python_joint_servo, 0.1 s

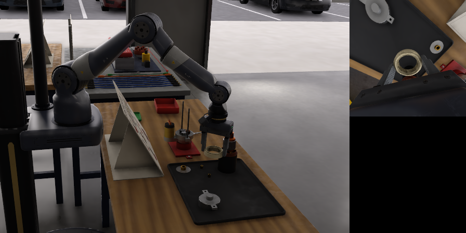R joints 30 59 61 0 60 -81, 552 -288 132, -1 1 -100, -77 64 1, 71. Torso joints 587. Base. Camera 40 -1538 783, 26 90 -36, 97 -26 4
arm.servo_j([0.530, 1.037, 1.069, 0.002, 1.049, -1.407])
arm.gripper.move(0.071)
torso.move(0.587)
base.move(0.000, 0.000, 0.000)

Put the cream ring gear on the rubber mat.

arm.servo_j([0.587, 1.146, 0.942, -0.002, 1.061, -1.462])
arm.gripper.move(0.061)
